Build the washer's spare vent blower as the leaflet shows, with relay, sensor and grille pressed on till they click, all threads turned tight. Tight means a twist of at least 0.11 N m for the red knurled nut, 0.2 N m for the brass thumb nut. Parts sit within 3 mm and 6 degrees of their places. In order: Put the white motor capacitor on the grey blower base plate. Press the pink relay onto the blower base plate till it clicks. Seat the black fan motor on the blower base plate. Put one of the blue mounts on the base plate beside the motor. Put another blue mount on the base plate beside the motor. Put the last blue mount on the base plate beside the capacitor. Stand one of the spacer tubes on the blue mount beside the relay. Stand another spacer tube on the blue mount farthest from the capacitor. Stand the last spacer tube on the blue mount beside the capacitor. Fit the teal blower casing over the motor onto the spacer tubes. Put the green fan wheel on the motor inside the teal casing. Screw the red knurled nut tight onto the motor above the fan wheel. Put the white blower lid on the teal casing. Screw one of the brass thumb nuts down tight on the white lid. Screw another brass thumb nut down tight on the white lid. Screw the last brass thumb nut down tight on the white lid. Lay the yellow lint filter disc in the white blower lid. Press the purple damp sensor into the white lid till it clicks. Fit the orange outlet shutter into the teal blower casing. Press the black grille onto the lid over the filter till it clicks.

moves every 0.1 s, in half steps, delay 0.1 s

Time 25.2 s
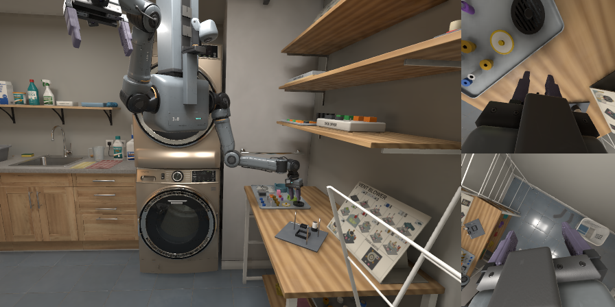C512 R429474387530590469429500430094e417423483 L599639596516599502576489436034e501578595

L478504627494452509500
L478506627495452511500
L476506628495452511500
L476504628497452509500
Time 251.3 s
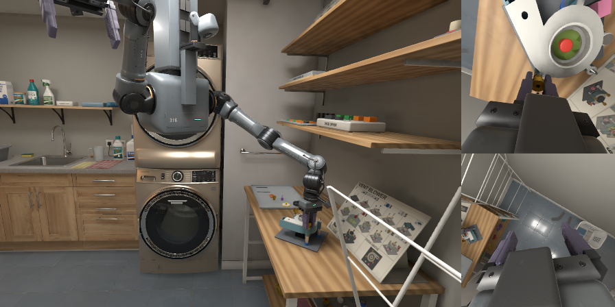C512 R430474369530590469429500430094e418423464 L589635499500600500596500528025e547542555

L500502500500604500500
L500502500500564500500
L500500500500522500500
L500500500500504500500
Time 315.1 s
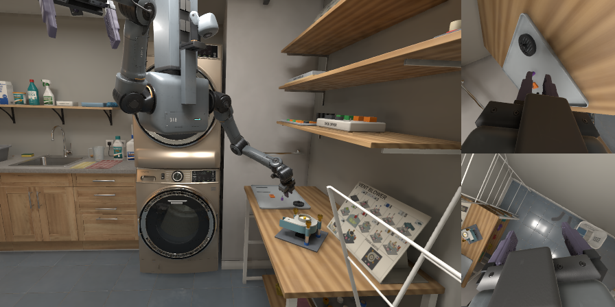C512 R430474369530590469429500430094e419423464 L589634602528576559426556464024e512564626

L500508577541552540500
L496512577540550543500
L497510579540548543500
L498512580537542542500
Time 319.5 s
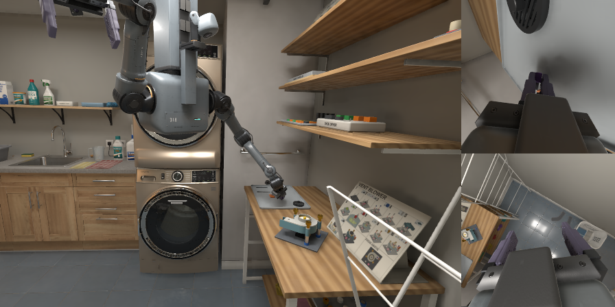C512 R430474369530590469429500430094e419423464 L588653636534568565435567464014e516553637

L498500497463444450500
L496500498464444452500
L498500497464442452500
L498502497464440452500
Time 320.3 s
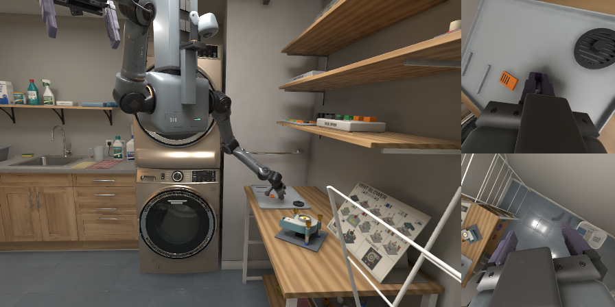C512 R430474369530590469429500430094e419423464 L587653635533578553542538418014e496565632

L499504498465440461500
L499506498468444466500
L500512500480464480500
L500516500492486491500
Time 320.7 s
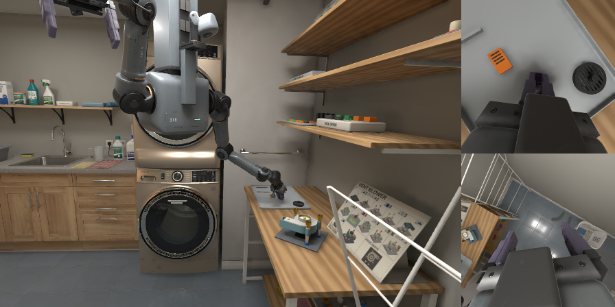C512 R430473369530590469429500430094e419423464 L587654634533582547580503439014e488572622

hold
L500504500500500500500
hold
L500500500
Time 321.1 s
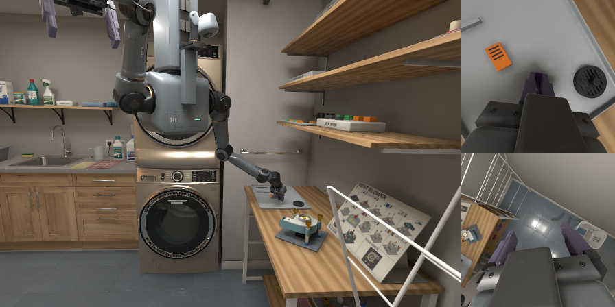C512 R430474369530590469429500430094e419423464 L587656634534582547581500442014e488573620

L500500500500500500512
L500500500
hold
hold
L500500500498500501500
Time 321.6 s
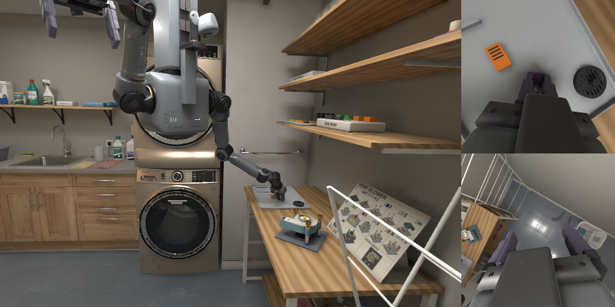C512 R430474369530590469429500430094e419423464 L587656634534582547581500442026e488573620

L500500500490500507500
L501500502481500515500
L502502503471500521500
L503502505464500526500
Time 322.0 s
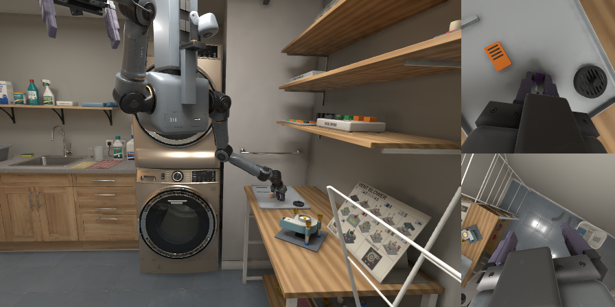C512 R430474369530590469429500430094e419423464 L587656635529587541582500442026e487575617

L502502503459500529500
L501502502459500529500
L501502502459500529500
L499502503459500529500
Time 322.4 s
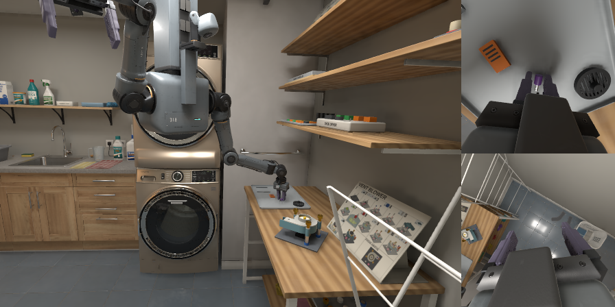C512 R430474369530590469429500430094e419423464 L587657635509599514581500442026e499577606

L502500503459500529500
L502500503461500528500
L504498502467500522500
L500498500477500515500
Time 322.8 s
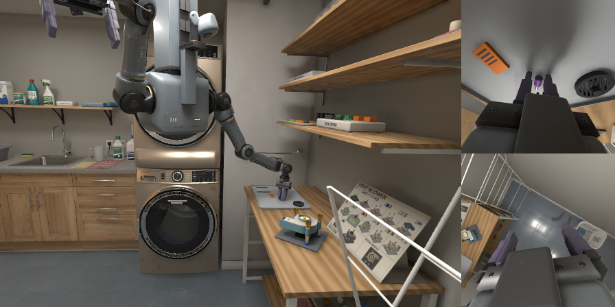C512 R430473369530590469429500430094e419423464 L588657636488598483581500442026e522567609

L496502498488500510500
hold
hold
hold
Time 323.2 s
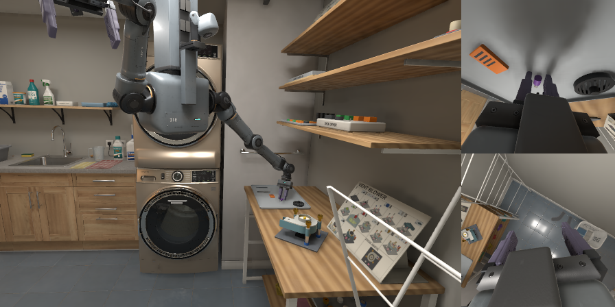C512 R430474369530590469429500430094e419423464 L588657636480594472581499442026e533555616

L498500501
hold
hold
hold
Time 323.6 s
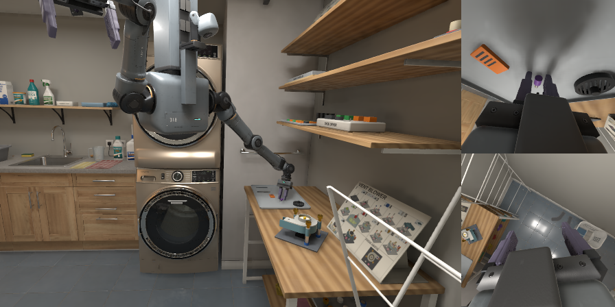C512 R430474369530590469429500430094e419423464 L588657636480594472581500442026e532556616

L500500500500500500474
hold
hold
hold
hold
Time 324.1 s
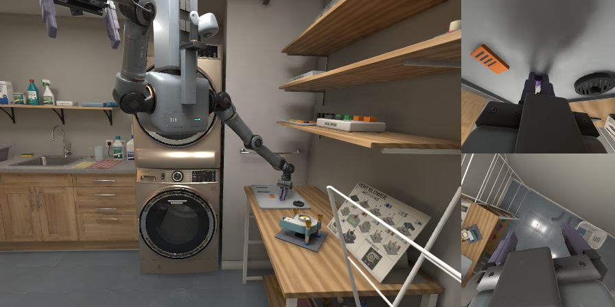C512 R430474369530590469429500430094e419423464 L588657636480594472581500442014e532556616

hold
L502496499
L501478497
L499460491499502498500
L491458461497514495500
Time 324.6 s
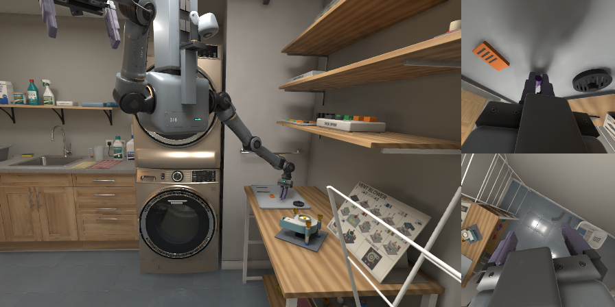C512 R430474369530590469429500430094e419423464 L588654635481594472581500442014e531558615

L485462426493528493500
L477470393491544489500
L476476377488552486500
L474480369490548488500
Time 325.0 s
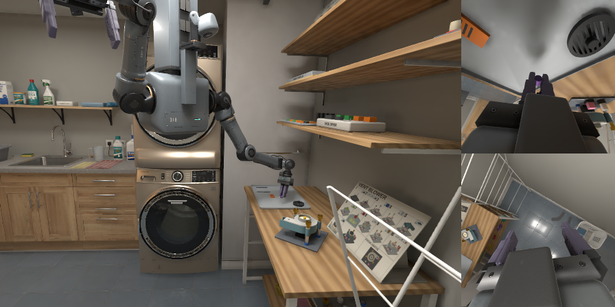C512 R430474369530590469429500430094e419423464 L584646618481594473564491424014e521570599

L475478368491538489500
L475478368496522493500
L477480374502508492500
L484484391511500481500
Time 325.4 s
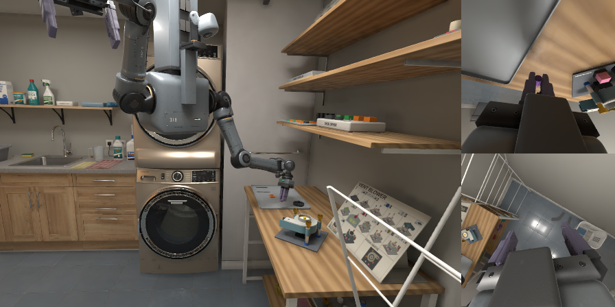C512 R430474369530590469429500430094e419423464 L579641590482595473544484412014e513575575

L492486412520498468500
L497488433522496464500
L500488442520496465500
L502490448519498466500
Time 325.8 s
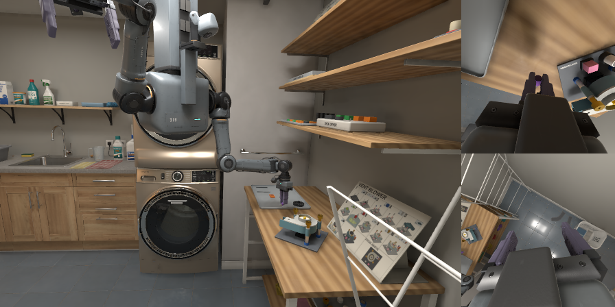C512 R430473369530590469429500430094e419423464 L577638572504599488543487410014e492580570

L500490450519498466500
L498490449517498467500
L498492449515500468500
L497492452516500470500
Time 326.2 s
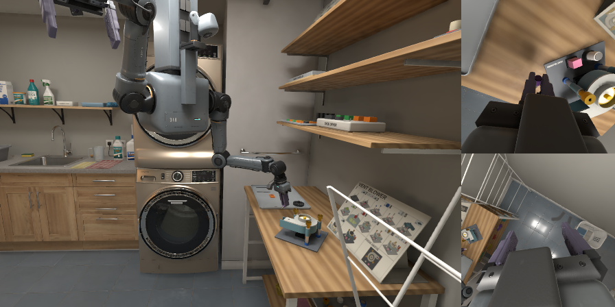C512 R430474369530590469429500430094e419423464 L577635560529596502541490409014e484580600

L495492456516498470500
L494492458517498472500
L496490462517498475500
L496490462515498476500
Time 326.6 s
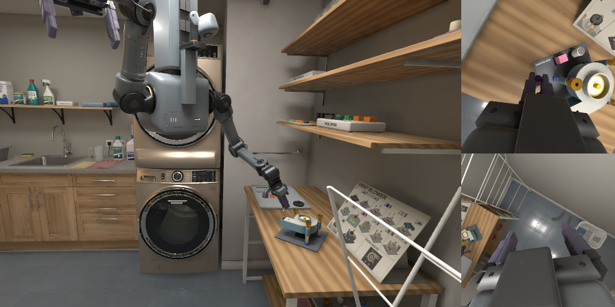C512 R430474369530590469429500430094e419423464 L576633550549586514540492409014e508567622

L495492463515498476500
L494492466517498475500
L496490464517498475500
L494490461517498475500
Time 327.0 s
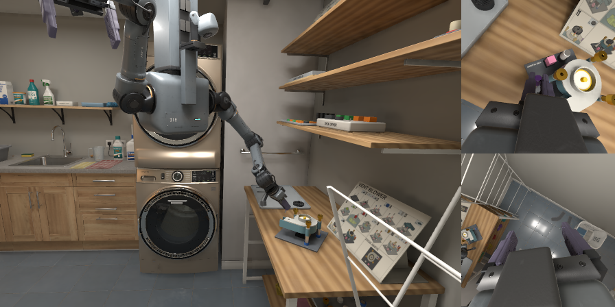C512 R430474369530590469429500430094e419423464 L575631542564572524541494409014e533556614

L492486448521498470500
L490480434525498462500e526500373
L491476424524498460500
L489480426520498465500
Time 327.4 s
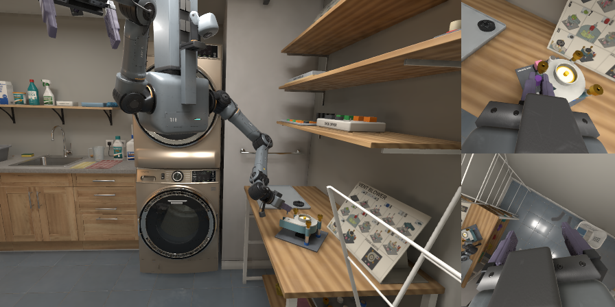C512 R430473369530590469429500430094e419423464 L574627530580548535541498409014e544553590

L489494443513498480500
L491510461504500492500
L496512483
L498504494500500500500
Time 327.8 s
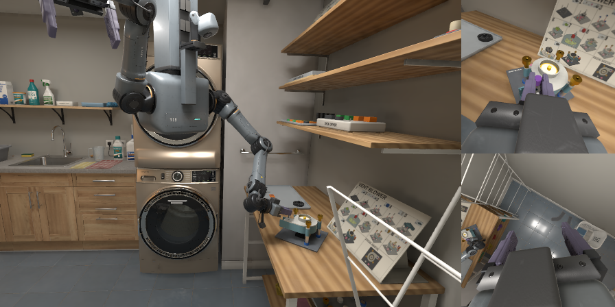C512 R430474369530590469429500430094e419423464 L572626519585534539542500409014e540556571

hold
hold
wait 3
L500502500
L500508500
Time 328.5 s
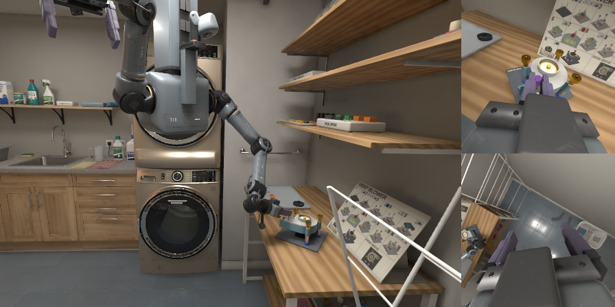C512 R430474369530590469429500430094e419423464 L572627518585534540542500409014e540556570

L500510500
L500510500
L500510500
L500510500
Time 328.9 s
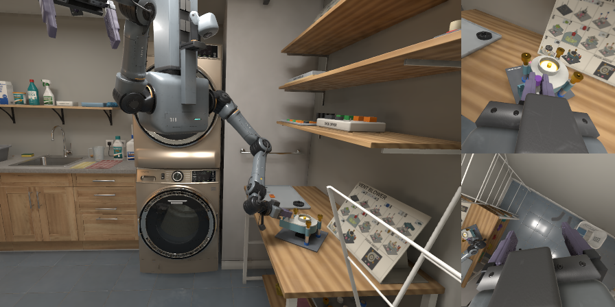C512 R430474369530590469429500430094e419423464 L572629518585534540542500409014e539557569

L500508500
L500508500
L498510501
L498510501
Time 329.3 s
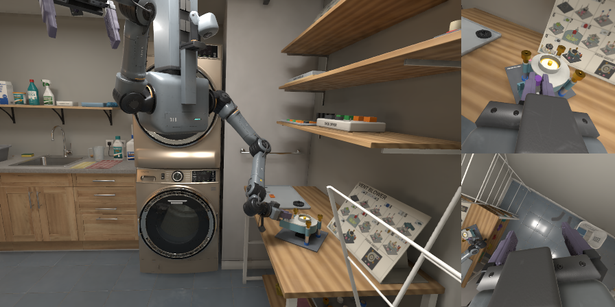C512 R430474369530590469429500430094e419423464 L572631518585534540542500409014e538558568

L500508500
hold
L500500500
hold
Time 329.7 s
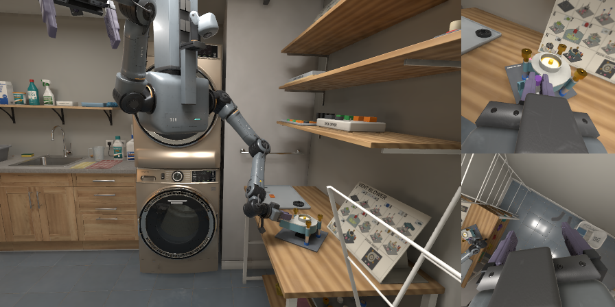C512 R430474369530590469429500430094e419423464 L572632519585534540542500409014e537558568

hold
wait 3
L500506500
L500512500
L498518501
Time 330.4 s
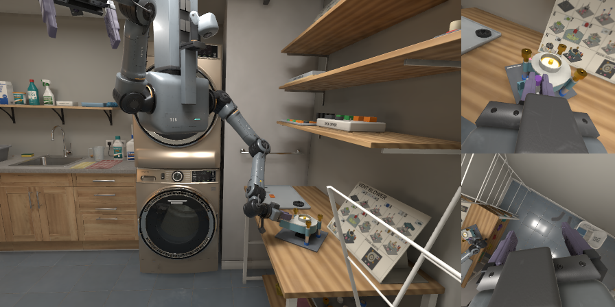C512 R430473369530590469429500430094e419423464 L572632518585534540543500410014e537558568

L498522501499502503500
L500522500
hold
hold
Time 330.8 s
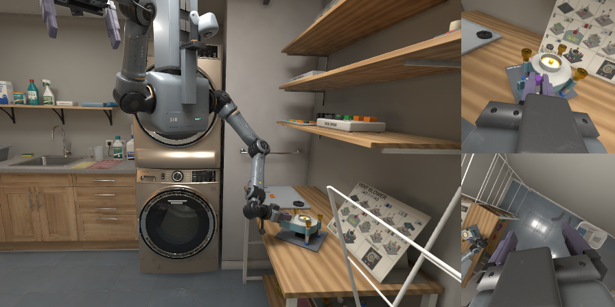C512 R430474369530590469429500430094e419423464 L572632518586531541543500410014e536559566

L498520501
hold
L498514501
L498510501
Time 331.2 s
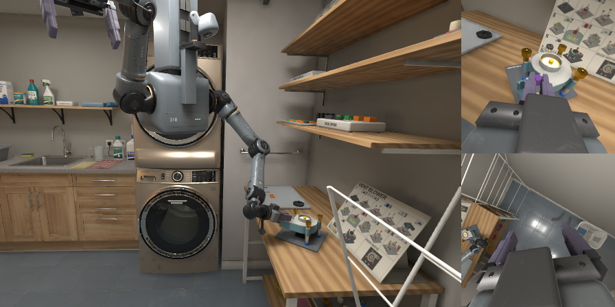C512 R430474369530590469429500430094e419423464 L572632518586532541543500410014e536559566

L498504501
L500500500
L500498500
hold
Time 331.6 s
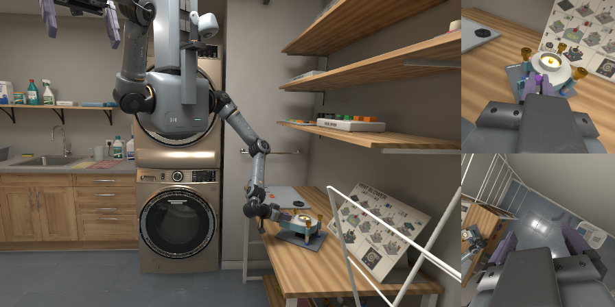C512 R430474369530590469429500430094e419423464 L572632518585534539542500409014e537558567

hold
L498498501502500499510
L498498501502500499508
hold
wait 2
